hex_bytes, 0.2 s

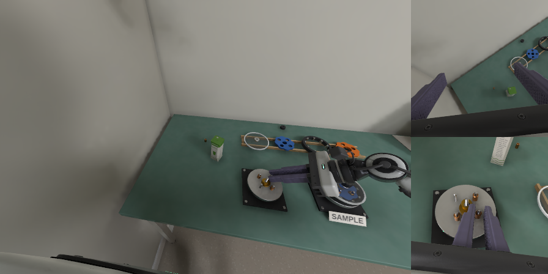R 247 451 259, -68 67 30, 40 -1 91, 17. L -99 -85 457, 40 76 52, 79 0 -61, 128. Base. Camera 517, 0 70 72, 100 0 0

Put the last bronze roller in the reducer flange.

800800800800800800CCE800800800800800800000800800800
